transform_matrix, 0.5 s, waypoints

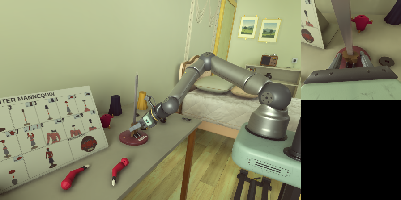R 602 198 67, 75 20 -63, 25 -97 0, 57. Base. Camera 76 945 487, 49 -82 -29, -85 -53 7
matrix: 0.607 0.250 0.754 0.602 0.155 -0.968 0.196 0.198 0.779 -0.002 -0.627 0.067; gripper: 0.057
base: 0.000 0.000 0.000

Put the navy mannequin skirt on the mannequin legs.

matrix: 0.608 0.238 0.758 0.559 0.148 -0.971 0.186 0.143 0.780 -0.001 -0.626 0.110
